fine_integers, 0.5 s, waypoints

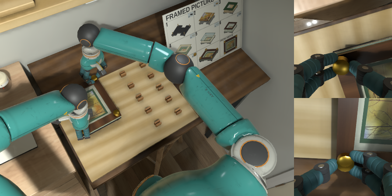R 640 -61 871, 0 1 -100, -11 99 1, 14, tips 0 -15 144, 12 17 146, -12 15 146. L 465 74 870, 1 1 -100, 95 -32 0, 14, tips 0 16 145, 12 -15 146, -12 -16 146. Base. Camera 107 139 1728, 36 -33 -87, -54 -83 10
63996,-6120,87099,-1805,31343,96,1414,0,-1511,14450,1151,1700,14646,-1152,1524,14582,46532,7421,87020,-25448,-18354,-203,1417,0,1592,14488,1151,-1507,14593,-1151,-1564,14602,0,0,0

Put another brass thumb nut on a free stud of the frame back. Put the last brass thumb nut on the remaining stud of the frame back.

63819,-6125,87096,15926,27041,26,40,0,-486,14046,1152,606,14249,-1152,800,14376,46148,7290,86878,-31325,-967,-201,46,0,548,14081,1152,-843,14385,-1152,-701,14323,1,-1,1
